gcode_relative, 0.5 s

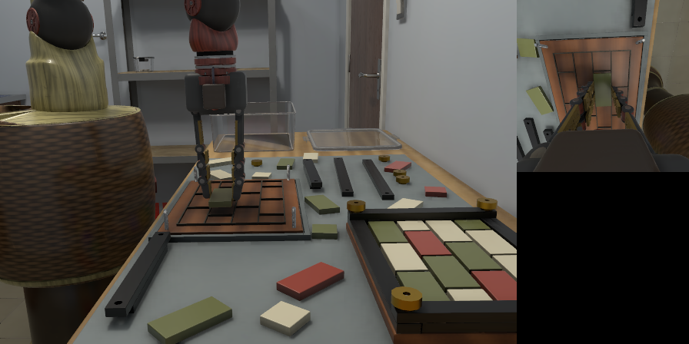R 284 -402 65, 0 -1 -100, -95 31 0, 35. Camera 140 -1132 268, 26 93 -24, 96 -28 -3

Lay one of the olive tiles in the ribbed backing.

G91 G1 X-0.2 Y-0.1 Z-2.5 A0.2 B0.0 C-0.1 S22.4
